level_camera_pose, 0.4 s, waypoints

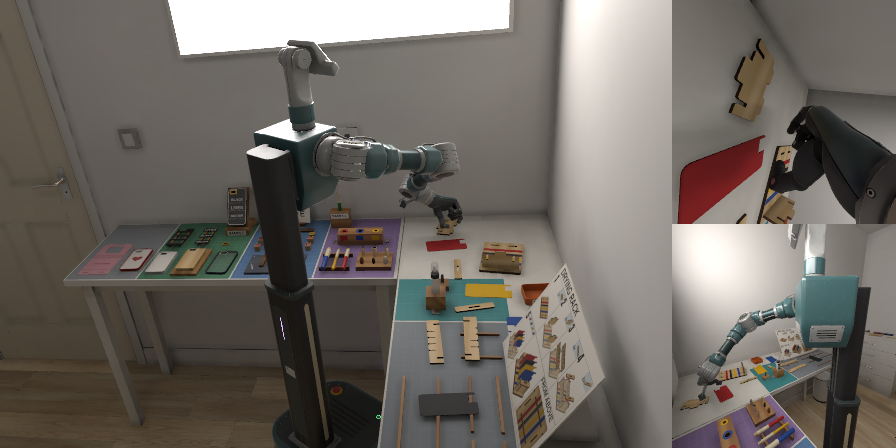R 321 1059 1928, 39 71 -58, 76 10 64, 29, tips 16 16 107, 16 78 108, 7 43 74, -10 40 66, -21 39 59. Base. Camera 1115, -5 46 89, 99 11 0
R580765732539571442576510564029t500500500i500500500m500500500r500500500l500500500 B500500500

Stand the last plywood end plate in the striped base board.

R569771756552582475541502591030m500500499
